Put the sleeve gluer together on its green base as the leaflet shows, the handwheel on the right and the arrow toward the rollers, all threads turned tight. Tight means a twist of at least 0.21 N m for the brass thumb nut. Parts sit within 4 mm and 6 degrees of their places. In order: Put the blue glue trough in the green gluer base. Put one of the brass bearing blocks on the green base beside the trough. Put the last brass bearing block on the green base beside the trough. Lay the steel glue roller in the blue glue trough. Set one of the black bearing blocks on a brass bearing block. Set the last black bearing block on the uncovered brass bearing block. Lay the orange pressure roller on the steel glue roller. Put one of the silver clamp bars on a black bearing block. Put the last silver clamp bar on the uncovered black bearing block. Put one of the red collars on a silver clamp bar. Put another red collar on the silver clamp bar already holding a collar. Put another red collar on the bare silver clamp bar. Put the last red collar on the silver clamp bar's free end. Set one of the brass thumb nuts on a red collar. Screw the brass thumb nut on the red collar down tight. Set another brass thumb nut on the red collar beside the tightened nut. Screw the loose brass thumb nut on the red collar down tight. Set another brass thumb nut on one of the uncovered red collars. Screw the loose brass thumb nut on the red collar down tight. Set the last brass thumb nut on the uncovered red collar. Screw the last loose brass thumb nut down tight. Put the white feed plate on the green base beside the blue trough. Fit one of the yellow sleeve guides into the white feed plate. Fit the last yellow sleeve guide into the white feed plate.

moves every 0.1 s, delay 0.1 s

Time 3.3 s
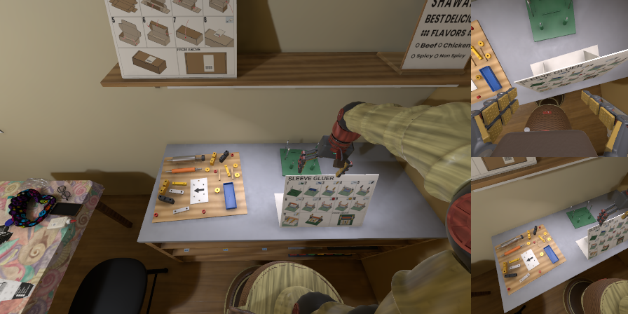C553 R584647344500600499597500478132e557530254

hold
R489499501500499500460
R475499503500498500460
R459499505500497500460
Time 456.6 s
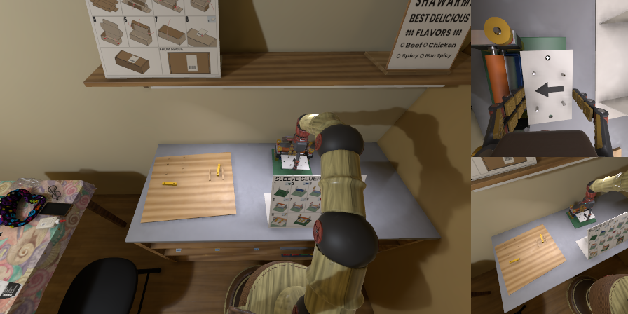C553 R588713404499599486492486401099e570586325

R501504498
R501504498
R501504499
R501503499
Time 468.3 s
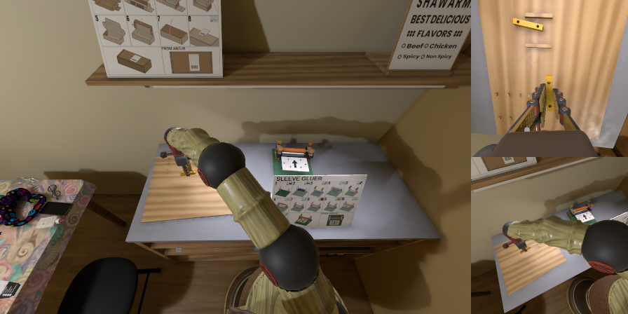C553 R440703381499600500519501402013e497581306

R558491507500488499500
R558491507500488499500
R557491507500489499500
R557491507500489499500
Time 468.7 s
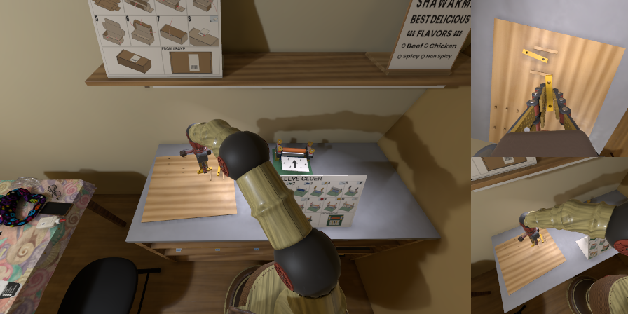C553 R463700384499600500536501407013e509572306

R557491507500488499500
R557492507500488499500
R557491507500488499500
R557491507500488499500
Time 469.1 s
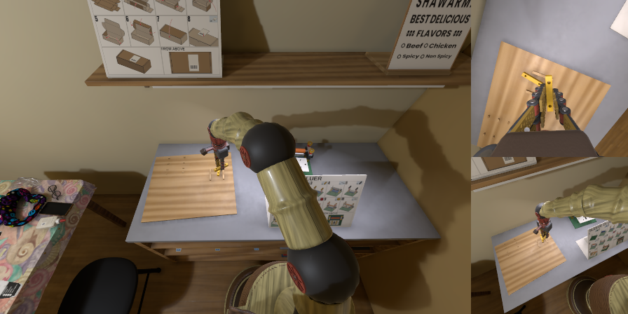C553 R486697387499600500551500414013e521567306

R557491506500488499500
R557491507500488499500
R557492507500488499500
R557492507500488499500
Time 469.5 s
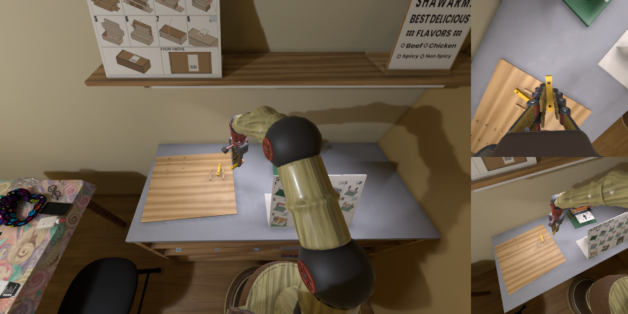C553 R509695390499600500565500424013e532563306

R557492506500488499500
R557493506500488499500
R558494507500489499500
R558494507501489499500
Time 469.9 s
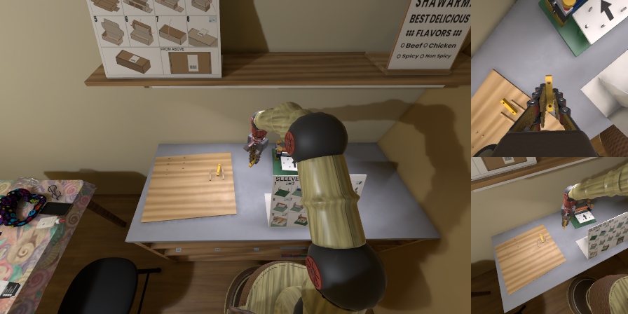C553 R532692393499600500577500436013e542562307

R557495507501488499500
R557495507500488499500
R557496507500488499500
R557496507500488499500
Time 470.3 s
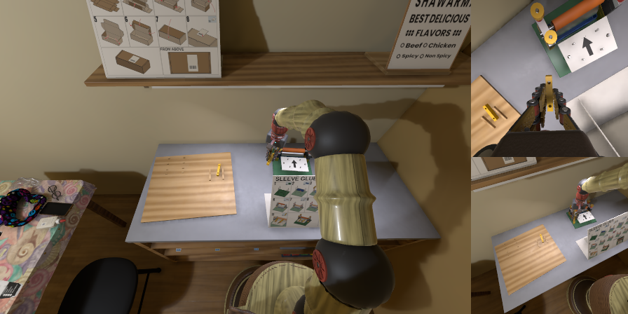C553 R555691397500600500586500450013e553562308

R557497507501488499500
R557496507500488499500
R556497506500489499500
R554496507501489499500
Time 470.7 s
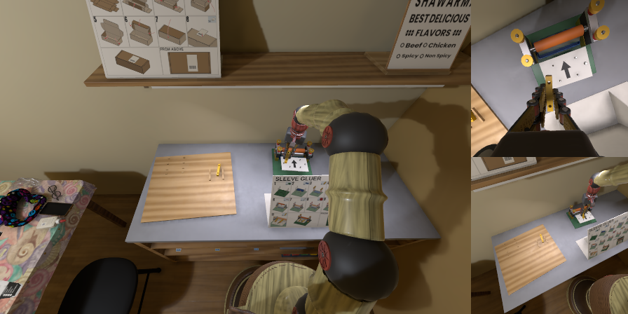C553 R577690400500600500594500465013e563565310

R546499505501490499500
R536502503500492499500
R524511502500495499500
R515520502
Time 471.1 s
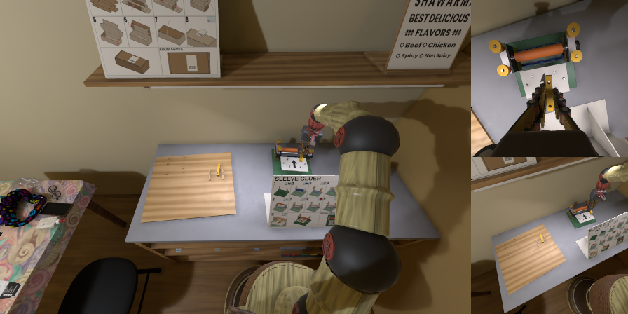C553 R596691402500600500598500479013e572569313

R507525500
R502523499
R500516499
R500510498
